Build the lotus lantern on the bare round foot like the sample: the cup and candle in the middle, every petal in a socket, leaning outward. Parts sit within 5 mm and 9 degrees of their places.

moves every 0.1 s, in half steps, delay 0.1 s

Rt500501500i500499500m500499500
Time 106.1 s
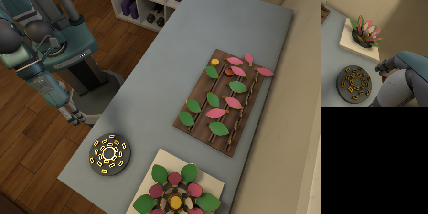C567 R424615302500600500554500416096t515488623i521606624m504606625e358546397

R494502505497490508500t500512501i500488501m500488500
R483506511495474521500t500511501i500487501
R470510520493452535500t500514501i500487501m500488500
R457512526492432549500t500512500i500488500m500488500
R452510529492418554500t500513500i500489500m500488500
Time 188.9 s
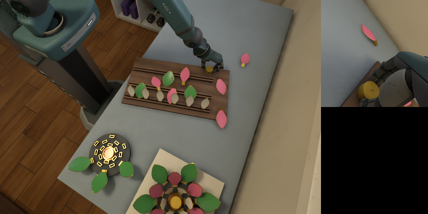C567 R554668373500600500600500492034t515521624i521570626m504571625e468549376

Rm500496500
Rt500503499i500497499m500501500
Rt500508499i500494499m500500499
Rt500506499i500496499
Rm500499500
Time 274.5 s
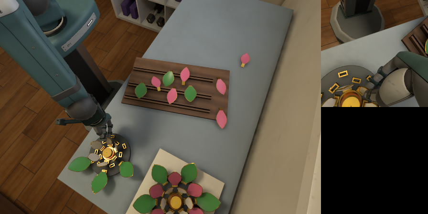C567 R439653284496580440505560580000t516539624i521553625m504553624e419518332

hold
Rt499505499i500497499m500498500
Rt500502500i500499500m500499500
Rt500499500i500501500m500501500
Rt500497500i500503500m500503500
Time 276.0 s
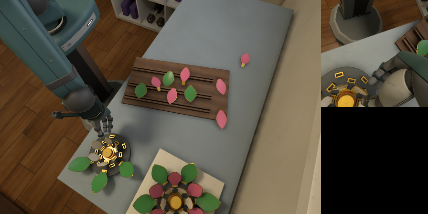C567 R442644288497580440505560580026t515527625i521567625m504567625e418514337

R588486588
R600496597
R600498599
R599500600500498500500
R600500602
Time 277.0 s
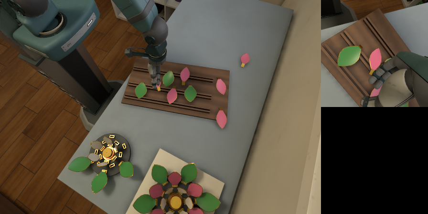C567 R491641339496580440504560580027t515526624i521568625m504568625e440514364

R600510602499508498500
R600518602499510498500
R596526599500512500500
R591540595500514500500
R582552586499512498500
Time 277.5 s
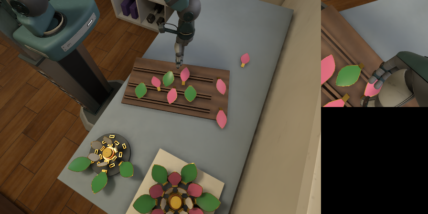C567 R516646366490580441511560579027t515526624i521568625m504568625e454525377

R557558558501508497500
R531554529501506497500
R512534510
hold
hold
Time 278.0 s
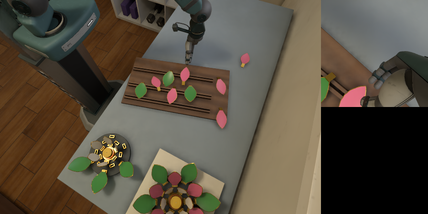C567 R526657377487580441517560578027t515526624i521568625m504568625e464540384

hold
R498520496500500500500
R496540493
R495546489
R494538485
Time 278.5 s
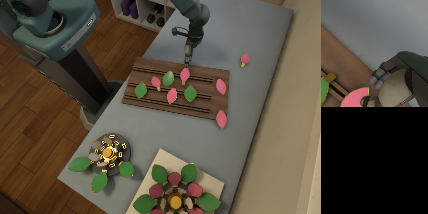C567 R525662376487580441517560578027t515526624i521568625m504568625e465542383

R493524479
R493508474
R493500472
R493498472
R495492478
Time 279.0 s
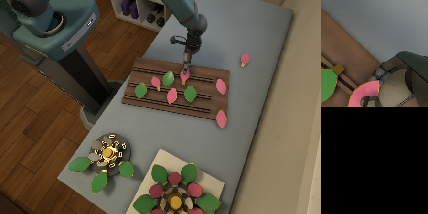C567 R524667370488580441517560578027t515526624i521568625m504568625e466545380

R496482484
R498474487
R499470489
R496470488
R496472488t500505500i500495500m500495500
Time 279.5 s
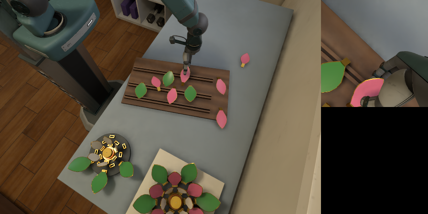C567 R523661366488580441517560578027t515526624i521568625m504568625e465541378

R497484495
R501496502t500505500i500495500m500495500
R503504505t500504500i500495500m500495500
R503506505t500504500i500495500m500495500
R501504506t500504500i500495500m500495500
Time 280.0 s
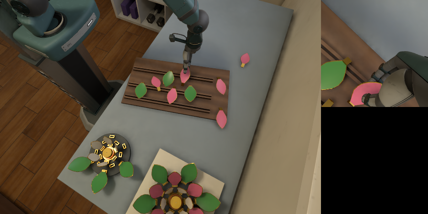C567 R523659365488580441517560578015t516531624i521562625m504561625e463539377

R501504506t500504500i500495500m500494500
R501504506t500504500i500495500m500495500
R501504506t499504500i500495500m500494500
Rt499505500i500494500m500495500
Rt500505500i500495500
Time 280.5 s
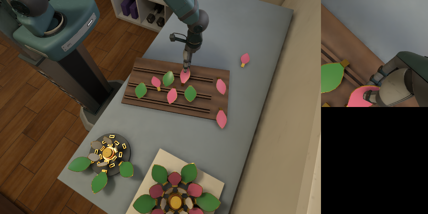C567 R523660367488580441517560578002t515537625i521555626m504554626e464540378

Rt500502499i500498499m500499499
Rt501506497i500496497m500498498
R500496500t501508496i500496497
R500490500t501508497
R500482500t501508498i499495499m501497499
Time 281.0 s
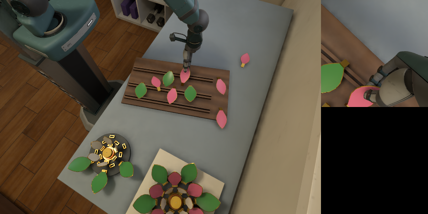C567 R523659367488580441517560578000t515538624i521553625m504553625e464540378

R500476500m501496499
R500466500
R500464500
R500474500
hold
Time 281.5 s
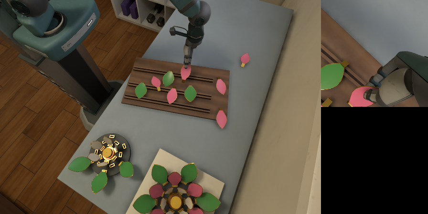C567 R523652367488580441517560578000t515538624i521552626m505552626e462535378

hold
hold
R495474494500504500500
R487446484500508500500
R469426462500522500500
R449422436500536500500
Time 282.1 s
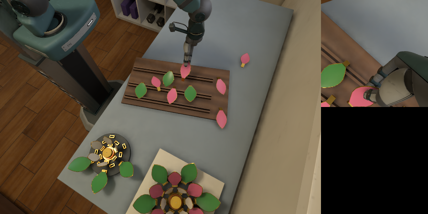C567 R522646365486580441519560578000t515538624i521552626m505552626e459531378

R432434416500548500500
R422450405500556500500
R417464401501562502500
R416474397501566502500
R416482393501570502500
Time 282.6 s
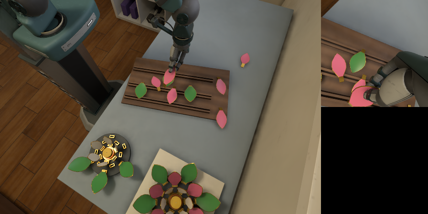C567 R503630344463580453551560562000t515538624i521552625m505551626e444516367

R415486391500572500500
R416492390500572500500
R417496387500574500500
R420498384500576500500
R421500381500576500500
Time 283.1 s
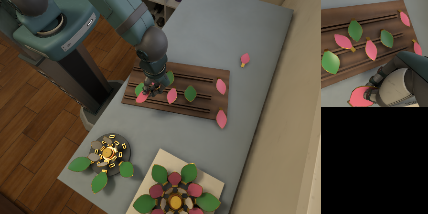C567 R481627316442580486578560518000t515538624i521552625m505551626e432512353

R422500378500576500500
R423500377500574500500
R425502377500572500500
R427502376500570500500
R432502377500566500500
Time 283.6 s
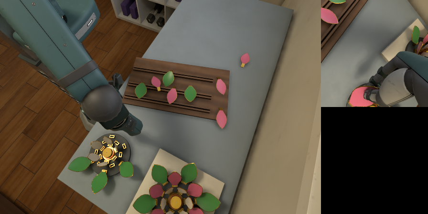C567 R460627286446580527571560464000t515538624i521552625m505551626e423516337

R439504381499560498500
R454508389497550499500
R470514398500540500500
R495526412500524500500
R519536427497510499500
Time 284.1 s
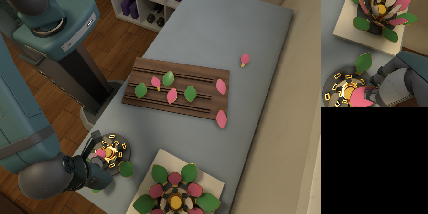C567 R447628257466579550544561434000t515538624i521552625m505551626e417529320

R530538444
R528538459
R516538478500500500500
R505538493
R499534503
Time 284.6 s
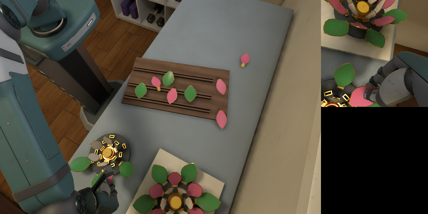C567 R453638244469580552541560432000t515538624i521552625m505551626e420547311

R496532506
R496530506
R496530506
R496528506
R496522506
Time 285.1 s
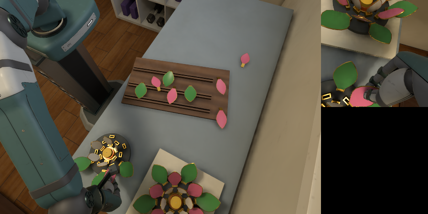C567 R452646245469580552541560432000t515538624i521552625m505551626e420550309

R499512503
hold
hold
hold
R499508503
R497514504
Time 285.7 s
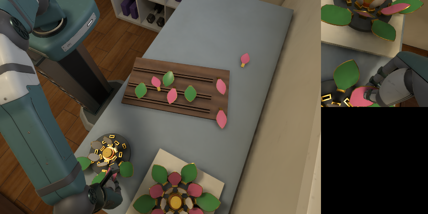C567 R452650245469580552541560432000t515538624i521552625m505551626e421551309

R497514504
R499510503
R498504505
R496500509
R494496510
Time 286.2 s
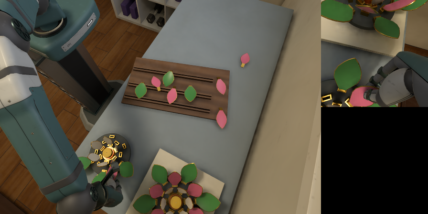C567 R451652247469580552541560432000t515538624i521552625m505551626e421552309

R492496511
R494498510
R495500507
R496504506
R499506503
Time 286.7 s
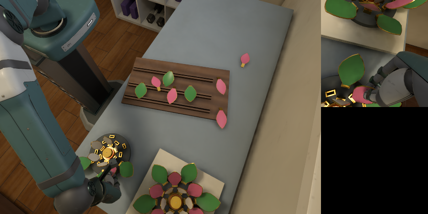C567 R450652249469580552541560432000t516538624i521552625m505551625e420548310

hold
hold
hold
Rt500505498i500498499m500499499
Rt500501500i500499500m500499500
Rt500498500i500502500m500502500
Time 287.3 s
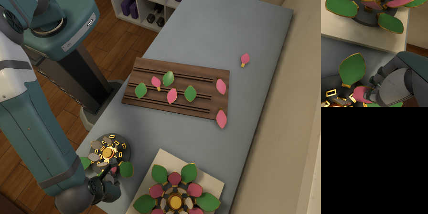C567 R449653249469580552541560432000t516538624i521552625m505551625e420548310

Rt500496500i500504500m500505500
Rt500493499i500510500m500511500
Rm500509500
Rt500498500i500505500
Rm500501500
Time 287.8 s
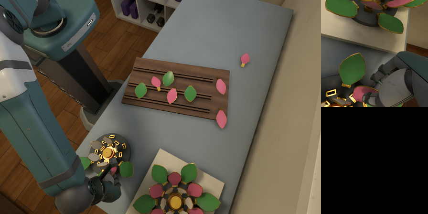C567 R449653249469580552541560432014t515531624i521560626m504560625e420548310

R502490495t500500501i500501500m500502500
R507472483t500499500
R504454487
R495440503
R487434536497500499500
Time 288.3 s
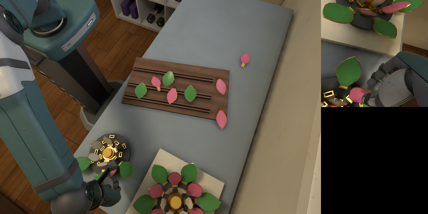C567 R450648247469580552541560432017t515530624i521563626m504563625e420547310

R487438574491502496500
R490446607486506494500
R493452623484508490500
R497462612486506491500
R497472587490504494500
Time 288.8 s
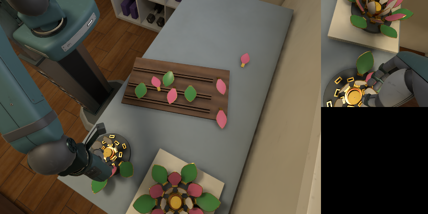C567 R448632267475586544541551425018t515530624i521563626m504563625e415520328

R501484554494502496500
R501494524
hold
hold
hold
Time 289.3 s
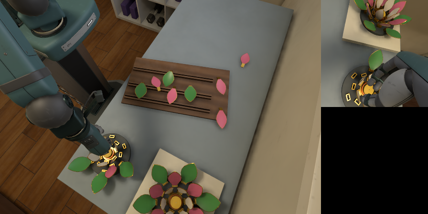C567 R447628280479589540542545421018t515530624i521563626m504563625e412510338

Rt500499500i500503500m500499499
R500500500500500500500t499490502i499513502m500492494
Rt499475502i497528502m501482477
Rt500466500i495536499m501483462
Rt501467497i496530496m502490460
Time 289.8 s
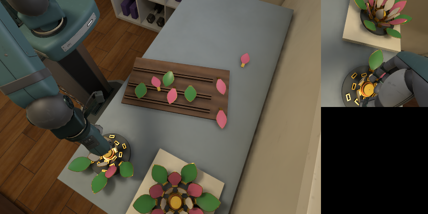C567 R447629280479589540542545421035t514515627i519582628m504550611e412510338

Ri497517496m501496474
hold
Rt500496499m500499494
Rm500501496
R513496507497496499500t500515501i500489501
